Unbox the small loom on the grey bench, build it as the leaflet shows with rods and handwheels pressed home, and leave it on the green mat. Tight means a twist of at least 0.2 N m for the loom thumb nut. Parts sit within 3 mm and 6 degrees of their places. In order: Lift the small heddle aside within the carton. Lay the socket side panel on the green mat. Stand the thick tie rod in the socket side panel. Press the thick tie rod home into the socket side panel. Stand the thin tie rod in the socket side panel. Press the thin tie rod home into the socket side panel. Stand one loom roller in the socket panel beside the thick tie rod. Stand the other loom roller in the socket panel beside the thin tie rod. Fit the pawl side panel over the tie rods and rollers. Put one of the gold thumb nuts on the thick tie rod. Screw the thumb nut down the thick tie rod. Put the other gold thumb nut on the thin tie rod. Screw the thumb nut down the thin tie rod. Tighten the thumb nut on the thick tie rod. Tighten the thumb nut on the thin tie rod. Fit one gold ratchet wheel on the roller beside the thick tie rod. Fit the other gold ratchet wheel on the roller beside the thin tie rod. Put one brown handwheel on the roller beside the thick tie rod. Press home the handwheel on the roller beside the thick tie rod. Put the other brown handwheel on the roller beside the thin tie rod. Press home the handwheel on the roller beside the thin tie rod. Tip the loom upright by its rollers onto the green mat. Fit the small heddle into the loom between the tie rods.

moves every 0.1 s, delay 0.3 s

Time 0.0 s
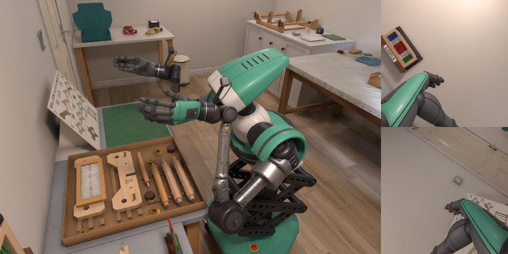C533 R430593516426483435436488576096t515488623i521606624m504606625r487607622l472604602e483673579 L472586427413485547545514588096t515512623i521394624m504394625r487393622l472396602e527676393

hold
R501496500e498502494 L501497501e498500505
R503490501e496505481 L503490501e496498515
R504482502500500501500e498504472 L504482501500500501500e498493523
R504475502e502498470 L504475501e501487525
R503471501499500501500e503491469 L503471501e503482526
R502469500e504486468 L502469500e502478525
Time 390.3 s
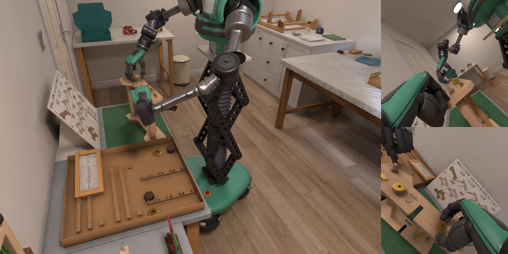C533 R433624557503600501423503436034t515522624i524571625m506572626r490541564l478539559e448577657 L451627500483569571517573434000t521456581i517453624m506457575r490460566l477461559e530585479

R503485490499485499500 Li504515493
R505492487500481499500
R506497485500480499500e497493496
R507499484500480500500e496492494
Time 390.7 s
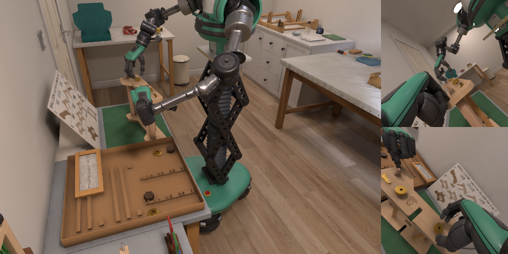C533 R434618556502600502430503429034t515522624i524571625m506572626r490541566l479539559e447574657 L451627500483569571517573434000t521456581i517453624m506457575r490460566l477461559e530585479

R507499484499480499500e497495493
R507499485499480499500 Li504516493
R506498485499480499500
R506499485500480500500
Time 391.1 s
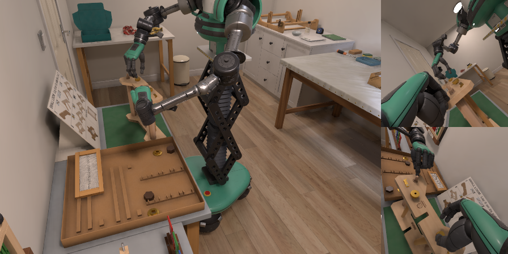C533 R437616550502600502452503412034t515522624i524571625m506572626r490541566l479539559e445572655 L451628500483569571517573434000t521456581i517452624m506457575r490460566l477461559e530585479

R506499484500480500500
R506499484499480499500 Li503515494
R506499484499480499500
R507499485500480499500 Li503514494
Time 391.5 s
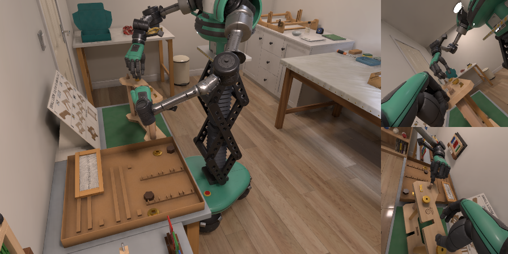C533 R440616545502600502479503402034t515522624i524571625m506572626r490541566l479539559e445571650 L451627500483569571517573434000t521456581i517453624m506457575r490460566l477461559e530585479

R507499485500480500500 Li503515494
R506499484499480500500
R506499484499480500500
R506499484500480499500
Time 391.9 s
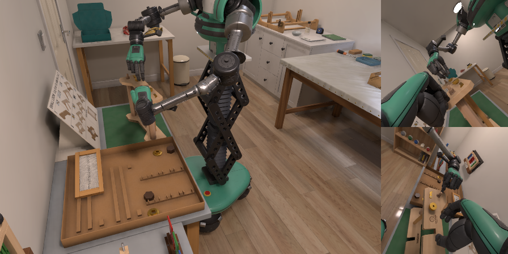C533 R443615539503600502507502400034t515522624i524571625m506572626r490541566l479539559e444571643 L451627500483569571517573433000t521456581i517453624m506457575r490460566l477461559e530585479

R507499484500480499500
R507499485500480499500
R506499485500480500500 Li503514494
R506501486500481500500
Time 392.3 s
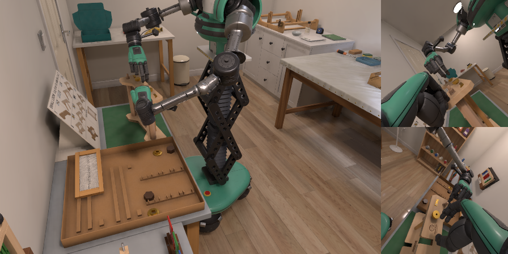C533 R446614533503600502535501406034t515522624i524571625m506572626r490541566l479539559e445571634 L451627500483569571517573433000t521456581i517453624m506457575r490460566l477461559e530585479

R505505487499484500500
R503511491499489500500 Li502512495
R500514495500494500500 L501510500
R499511498 Li502512495
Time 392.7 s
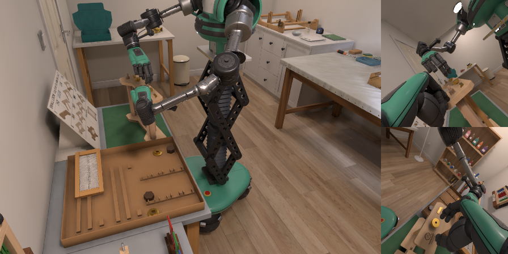C533 R449614527502600502559501419034t515522624i524571625m506572626r490541566l479539559e447571624 L451627500483569571517573433000t521456581i517453624m506457575r490460566l477461559e530585479

R499505499
Li500512495
hold
Li502511495
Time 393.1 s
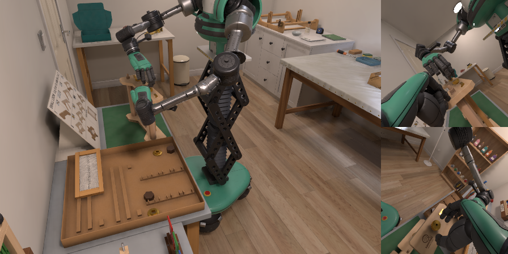C533 R450618526502600502565500424034t515522624i524571625m506572626r490541566l479539559e449572621 L451627500483569571517573434000t521456581i518453624m506457575r490460566l477461559e530585479

R501502498
R504505497
R504509497e501501500 Li502512495
R502512498499500499500e501503501
R499511498
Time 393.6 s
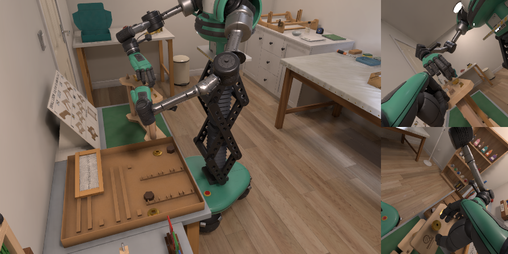C533 R450619526502600502565500424034t515522624i524571625m506572626r490541566l479539559e449573621 L451627500483569571517573433000t521456581i517453624m506457575r490460566l477461559e530585479

R499509499 Li499511495
R499505499 Li498510495
hold
Li499510495
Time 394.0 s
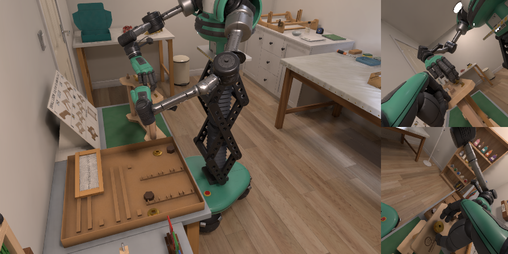C533 R451623525503600501565499424034t515522624i524571625m506572626r490541566l479539559e449574621 L451627500483569571517573434000t521456581i521453624m506457575r490460566l477461559e530585479

hold
L501510501i501510496
R500501499
R500502499
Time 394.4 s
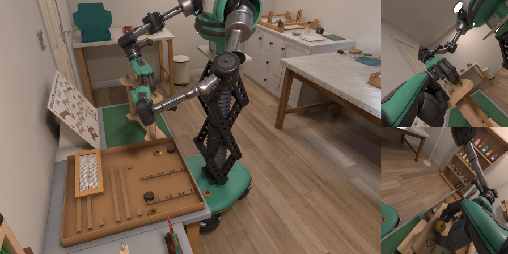C533 R451624525503600501565499424034t515522624i524571625m506572626r490541566l479539559e449574621 L451628500483569571517573433000t521456581i517450625m506457575r490460566l477461559e530585479

R500503499
R499503499 L500510501i501512495
R499503499 Li502513495
R499503499 Li502514495
R499503499 L501510501
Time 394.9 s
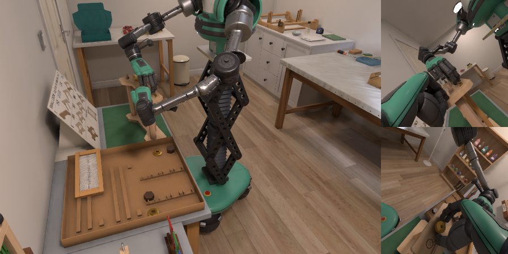C533 R451624525503600501565499424034t515522624i524571625m506572626r490541566l479539559e450575621 L451628500483569571517573434000t521456581i516449625m506457575r490460566l477461559e530585479

R499500499 Li503516494
Li504517493
Li504517493
R498501499 Li504518493
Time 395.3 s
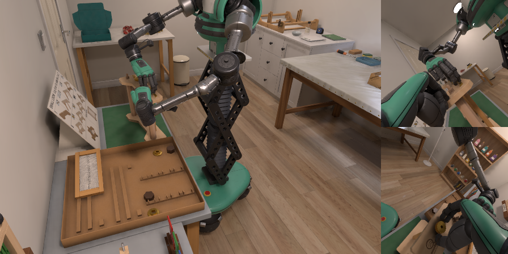C533 R451625525503600501565499424034t515522624i524571625m506572626r490541566l479539559e450575621 L451628500483569571517573434000t521456581i517450625m506457575r490460566l477461559e530585479

hold
hold
R499500499 L501512500i504515494
hold
L501511500
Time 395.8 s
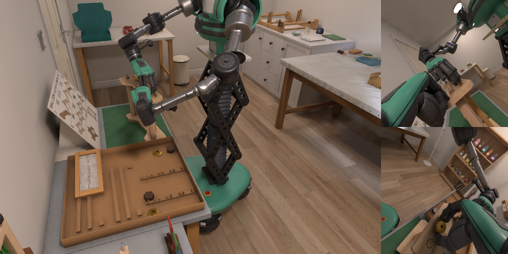C533 R451625525503600501565499424034t515522624i524571625m506572626r490541566l479539559e450575621 L451628500483568571517573434000t521456581i517452624m506457575r490460566l477461559e530585479

hold
hold
R498500500
R498500502501500501500 Li503514494
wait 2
Li504515493
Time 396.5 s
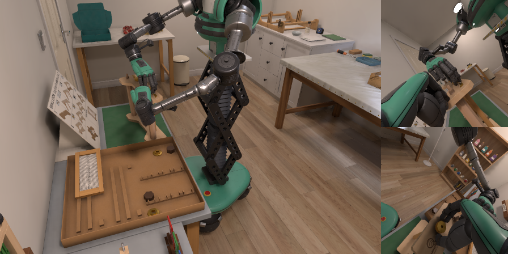C533 R451624526503600501565499424034t515522624i524571625m506572626r490541566l479539559e449575622 L451628500483569571517573434000t521456581i517452624m506457575r490460566l477461559e530585479

hold
Rt500503500i500498500m500497500
R499501499500500499500t500509500i500492500m500491500
Rt500503500i500499500m500498500 Li504517492
R499501498499500499500t501514497i499493499m500493498r500500499l500500499
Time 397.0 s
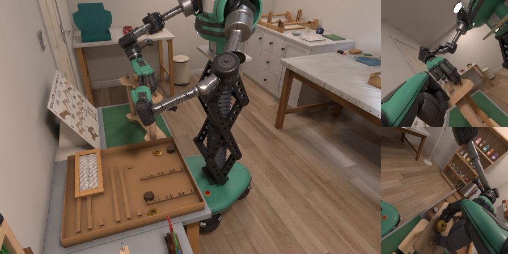C533 R451624526502600502565500424034t515522624i524571625m506572626r490541566l479539559e449575622 L451628500483569571517573434000t521456581i517451625m506457575r490460566l477461559e530585479

R499500498499501499500t500499500i500499500m500495500r500499500l501500500
R499500499500507499500t500507498i499496499m500496499 Li505517492
R499500499501513500500t502520493i498490497m500492496r500500498l500501498
R499501499501517500500t503524491i498489496m500491495r500500497l500500497
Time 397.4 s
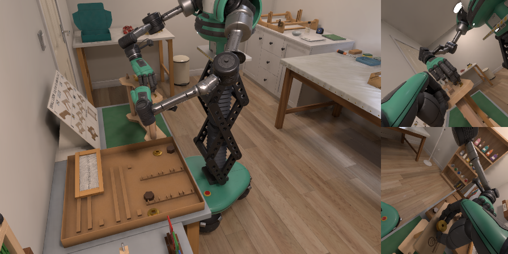C533 R451625526503600501565499424021t515530624i524566625m506565625r490541565l478539559e449575622 L451628500483569571517573434000t521456581i517452625m506457575r490460566l477461559e530585479

R499500499500517500500t503522493r500500497l501500497
R499500499500517500500t504522492i499488496m499490496r500500497l501501498 Li505517492
R500500498501517500500t504521493r500500497l501501498
R500500498501518500500i498488497r500500497l500500498 Li505518492
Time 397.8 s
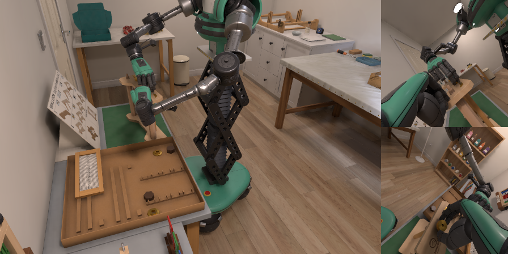C533 R451625526503600501550499413018t514531623i523565625m506563624r490540563l479539557e448576627 L451628500483568571517573434000t521456581i517452625m506457575r490460566l477461559e530585479

R500500498500518501500t504522493m500491497r500500497l500500498
R499500499500517501500t504524491i498488496l500500498e497496508 Li505517492
R499500499501516500500t504522492i498488496r500501498l500501498 Li504516493
R499500498501511500500
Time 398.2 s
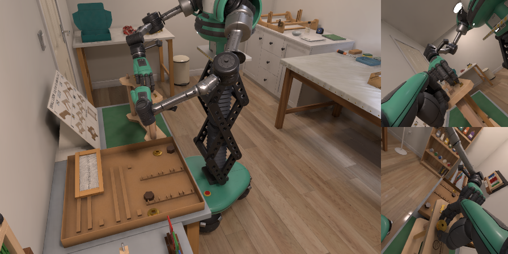C533 R451625526503600501527500404018t514531624i524565625m506562624r490540560l479540554e447576631 L451628500483568571517573434000t521456581i517452625m506457575r490460566l477461559e530585479

Rm500491496r499501499l500501499
hold
Rr500501499l500501499
R499500499500501499500 Li504515493
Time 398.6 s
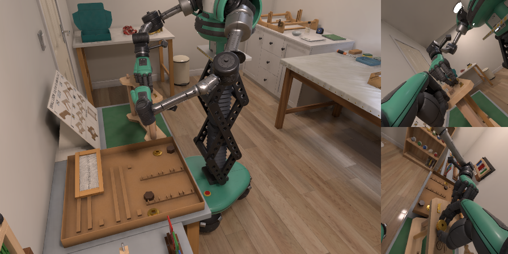C533 R451624526503600501509501400018t514531624i524565625m506562625r491541557l479541552e447575633 L451628500483569571517573434000t521456581i517453624m506457575r490460566l477461559e530585479

R499500499500507500500
R499500499500515500500r499501499
R500501499501519500500
R500501499501520500500
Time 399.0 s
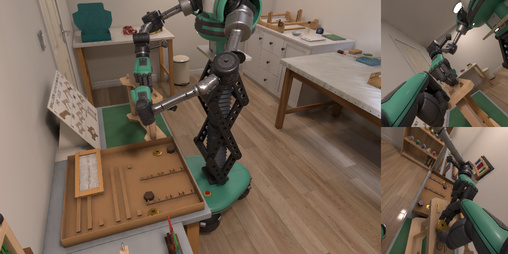C533 R451624526503600501505501400018t515531624i524565625m506562625r490542556l478542551e447575633 L451628500483569571517573434000t521456581i517452625m506457575r490460566l477461559e530585479

R500500498501520501500 L501510500i504516493
R499500498501520501500t504523492i498487496r500501500
R499500498501520500500t504522492
R499500498501520500500t505525490i498486495m499490495e502502493
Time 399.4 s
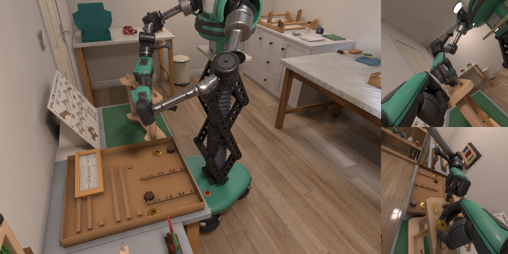C533 R451625526503600501478502402018t515531624i524565625m506562625r490542556l478542551e447576633 L451628500483569571517573434000t521456581i517452625m506457575r490460566l477461559e530585479

R500500498500520500500t505528489i497484495m499489495
R499500498500520501500t505531486i497483494m500487494
R499500498501521500500
R499500497501521500500t505531487
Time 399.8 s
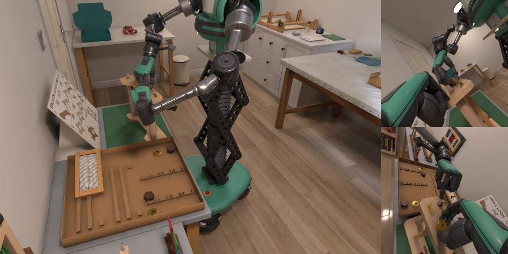C533 R451625526503600501452502412017t515531624i524565625m505562624r490543556l478542551e448578631 L451628500483569571517573433000t521456581i517453624m506457575r490460566l477461559e530585479

R500500497501520500500
R499500497501520501500
R499500498501520501500e505501484
R499500498501519500500 Li503514494
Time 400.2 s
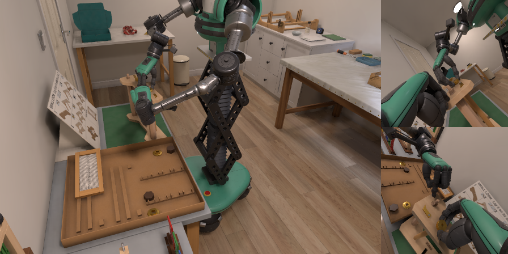C533 R451625526503600501429503430017t515531624i524565625m507562624r490543556l478542551e451580627 L451627500483569571517573433000t521456581i517453624m506457575r490460566l477461559e530585479

R499500497501512500500
hold
R499500498 Li503513494
R499500498500500500500
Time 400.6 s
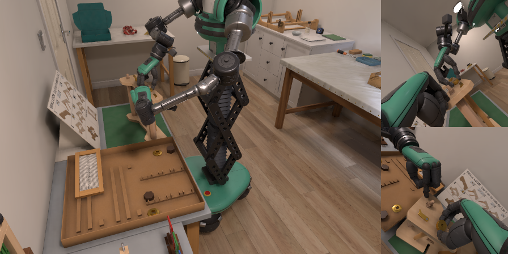C533 R452625526503600501414503449017t515531624i524565625m507562624r490543556l478542551e453581622 L451627500483569571517573433000t521456581i517453624m506457575r490460566l477461559e530585479

Li503513494
R499500498 Li503514494
Li503512495
Li502511495
R499500498501494499500
